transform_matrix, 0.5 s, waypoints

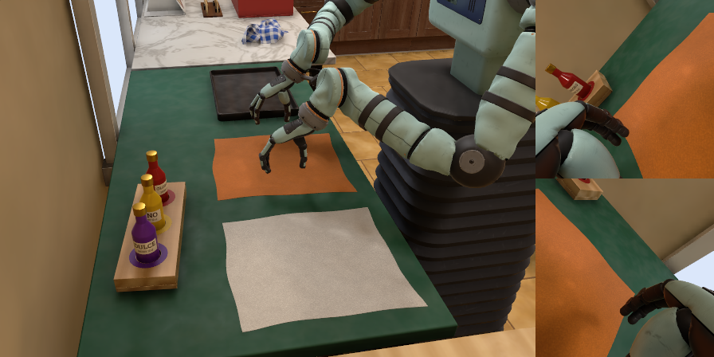R 433 -153 61, 0 0 -100, 100 -4 0, 61, tips 12 3 105, 18 76 105, 4 76 105. L 443 68 61, 0 0 -100, -100 4 0, 62, tips 13 -2 104, 17 -77 105, 3 -77 105. Base. Camera 623 926 604, -14 -82 -55, -99 16 0
right matrix: 0.044 0.999 0.002 0.433 0.999 -0.044 -0.003 -0.153 -0.003 0.002 -1.000 0.061; gripper: 0.061; thumb: 0.012 0.003 0.105; index: 0.018 0.076 0.105; middle: 0.004 0.076 0.105
left matrix: -0.038 -0.999 0.000 0.443 -0.999 0.038 0.000 0.068 0.000 0.000 -1.000 0.061; gripper: 0.062; thumb: 0.013 -0.002 0.104; index: 0.017 -0.077 0.105; middle: 0.003 -0.077 0.105
base: 0.000 0.000 0.000

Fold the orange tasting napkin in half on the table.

right matrix: 0.044 0.999 0.002 0.433 0.999 -0.044 -0.003 -0.152 -0.003 0.002 -1.000 0.015; thumb: 0.012 0.002 0.105
left matrix: -0.038 -0.999 0.000 0.443 -0.999 0.038 0.000 0.069 0.000 0.000 -1.000 0.015; thumb: 0.013 -0.001 0.104; middle: 0.003 -0.076 0.105
